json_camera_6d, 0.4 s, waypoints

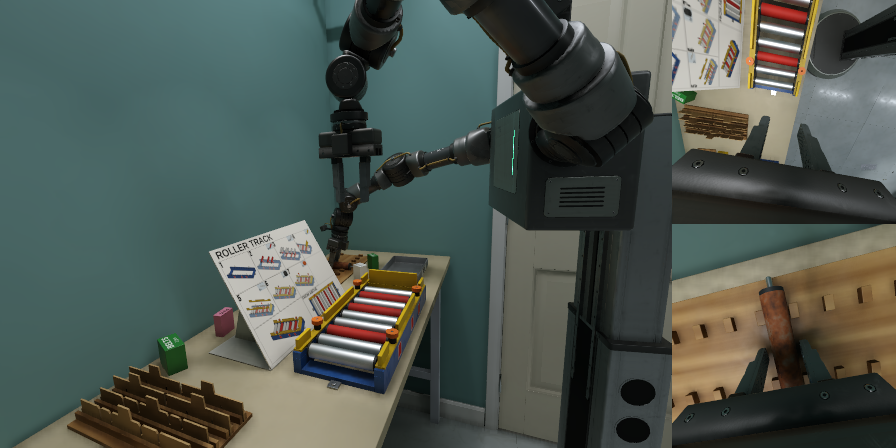R -11 168 1430, -19 94 28, 40 -18 90, 44. L 31 -54 644, 5 98 18, 89 4 -46, 40. Base. Camera 452, -5 -98 -18
{"right": {"position": [-0.011, 0.168, 1.430], "rotation": [-0.898, -0.277, 0.342, 0.399, -0.185, 0.898], "gripper": 0.044}, "left": {"position": [0.031, -0.054, 0.644], "rotation": [0.459, -0.179, 0.870, 0.887, 0.037, -0.461], "gripper": 0.040}, "base": [0.000, 0.000, 0.000]}

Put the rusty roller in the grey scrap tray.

{"right": {"position": [-0.011, 0.174, 1.432], "rotation": [-0.898, -0.279, 0.341, 0.399, -0.185, 0.898], "gripper": 0.044}, "left": {"position": [0.031, -0.054, 0.643], "rotation": [0.459, -0.180, 0.870, 0.887, 0.039, -0.460], "gripper": 0.040}, "base": [0.000, 0.000, 0.000]}
